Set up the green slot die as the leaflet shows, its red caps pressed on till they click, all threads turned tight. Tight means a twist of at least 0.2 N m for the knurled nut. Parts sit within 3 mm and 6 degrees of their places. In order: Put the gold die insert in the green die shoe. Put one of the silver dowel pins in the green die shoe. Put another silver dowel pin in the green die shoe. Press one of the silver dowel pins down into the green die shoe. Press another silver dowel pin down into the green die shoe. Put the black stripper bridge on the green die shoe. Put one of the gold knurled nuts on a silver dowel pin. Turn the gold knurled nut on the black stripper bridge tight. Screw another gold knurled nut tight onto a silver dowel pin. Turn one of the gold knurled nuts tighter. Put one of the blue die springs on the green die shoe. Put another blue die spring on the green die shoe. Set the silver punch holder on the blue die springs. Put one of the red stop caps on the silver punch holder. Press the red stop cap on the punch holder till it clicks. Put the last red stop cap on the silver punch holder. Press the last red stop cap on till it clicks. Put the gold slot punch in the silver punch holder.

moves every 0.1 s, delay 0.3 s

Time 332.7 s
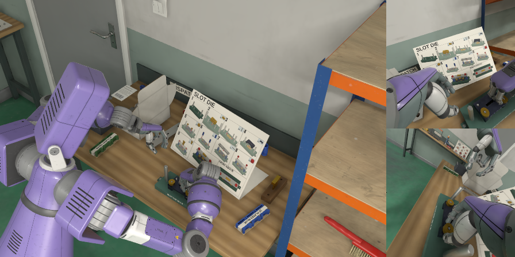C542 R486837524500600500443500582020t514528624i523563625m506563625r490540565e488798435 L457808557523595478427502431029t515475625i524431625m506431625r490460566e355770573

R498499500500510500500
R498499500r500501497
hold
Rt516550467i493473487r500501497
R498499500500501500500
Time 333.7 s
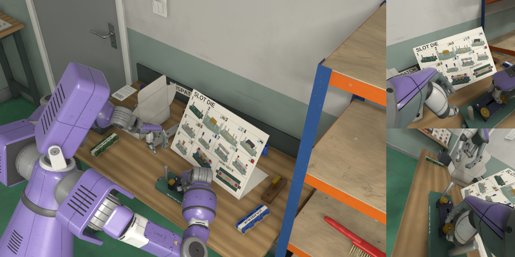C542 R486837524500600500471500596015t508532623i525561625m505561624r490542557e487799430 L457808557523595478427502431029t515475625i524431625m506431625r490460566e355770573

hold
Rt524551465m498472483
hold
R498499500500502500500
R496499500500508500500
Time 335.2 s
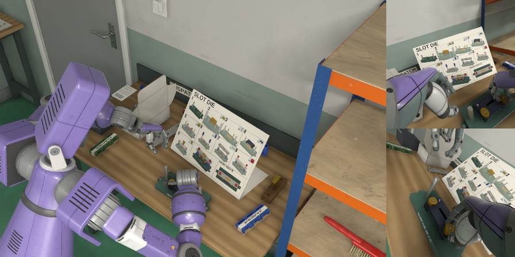C542 R486837524500600500514500599014t504532622i524560624m506562625r490543556e483803427 L457808557523595478427502431029t515475625i524431625m506431625r490460566e355770573

R495499502499515500500
R496499502500518501500
R496499502500517501500
R496499501500511500500
hold
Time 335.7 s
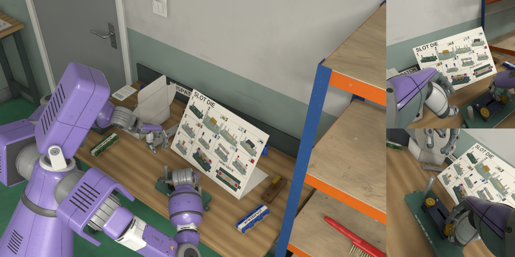C542 R486837524501600500528500596014t504532622i523559624m506562625r490543556e482805428 L457808556523595478427502431029t515475625i524431625m506431625r490460566e355770573

hold
R496499502500508501500
R496499503500515501500
R496499503500518501500
R496499503500517500500
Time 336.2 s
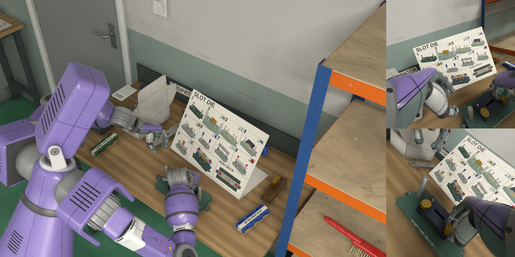C542 R486837524501600500541500591014t505531623i523560624m506561625r490543556e480807429 L457808556523595478427502431029t515475625i524431625m506431625r490460566e355770573

R496499503500511500500
hold
Rt526552464i496474486m499471482
hold
Rt523545475i497480491m499477488 L498499502500499500500
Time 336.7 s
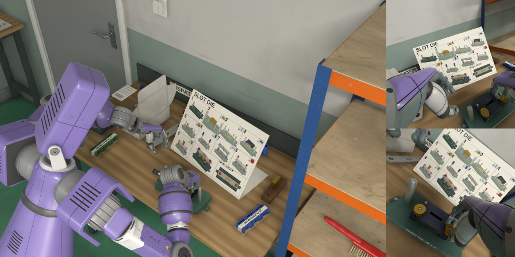C542 R486837524501600500562500578014t503532622i523559624m506561625r490543556e476811433 L457808556523595478427502431029t515475625i524431625m506431625r490460566e355770573

R496500503t509516496i498493498m500492497 L492497507499497499500
Rt500499500i498501500m501500500 L483494515499494499500
R495500503t499498500i497503500m500501500 L473491523499490499500
Rt501499500i499503500m500501500 L467488529498487499500
R497499501t502499499i499503500m500502499 L463486532497486499500e462488499
R498497501t504496500i499507501m500505499r500499501 L462485533498485499500e462486497
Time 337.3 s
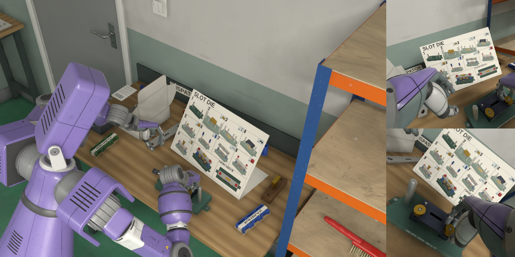C542 R486837525501600500563499578017t501529622i524559624m506563625r490543556e476812433 L452806561526594479432502426029t515475625i524431625m506431625r490460566e351770574

R500490501t509490501i500513501m500511499r500499505 L462485533498485499500e464488495
R502481502t512490502i500512501m500511500r500499505 L461486534497485499500e464489493
R506470507500498502500t509495502i500507501m500505501r500499505 L463487534498487499500e467488492
R510461512499495503500t504500501r500499505 L464486534499488499500
R512457515499494504500t501502500m500498500r500499504 L465488536498487499500
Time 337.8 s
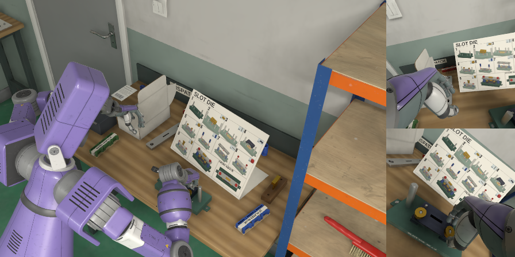C542 R485834525500600500563500578035t508521623i524570625m506572625r490542559e476811435 L431799579534593483455500411029t515475625i524431625m506431625r490460566e331764572

R513456517499494504500r500499503 L467491538498486499500
R514455518499493505500t501501500r500499502 L470495541498485499500
R514455518500493505500 L475499543498484499500
R513457517500493504500 L486509544498484499500
R514456517499494504500 L496518544498485499500
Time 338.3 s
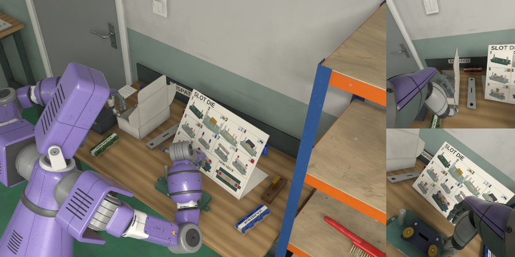C542 R491812533494600498555505584040t514520624i523574626m506574625r490541565e483804447 L412792599540591489480497402029t515475625i524431625m506431625r490460566e315759567

R514456517499494504500 L502529537498487499500e517508507
R514456517500495503500e509463524 L503536529499489499500
R513457517500495503500e511458518 L502533516500491499500
R511461515500496502500e508460517 L502526505500494500500
R509468511500497502500 L501514501500497500500
